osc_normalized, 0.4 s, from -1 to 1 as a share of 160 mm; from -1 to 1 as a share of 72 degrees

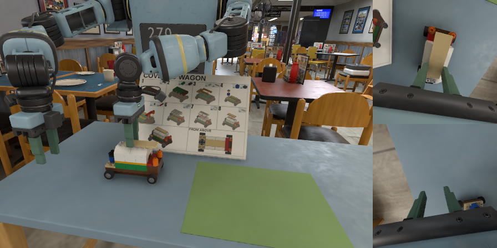R 582 -250 112, 1 -1 -100, -100 5 -1, 40. L 478 -64 114, 1 -1 -100, 100 -4 1, 31. Base. Camera 1044 137 401, -92 -7 -37, -9 100 2

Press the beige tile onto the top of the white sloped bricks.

[0.000, 0.000, 0.000, 0.000, 0.000, 0.000, 0.28, -0.002, 0.000, -0.082, 0.000, 0.000, 0.000, 0.99, 0.000, 0.000, 0.000]
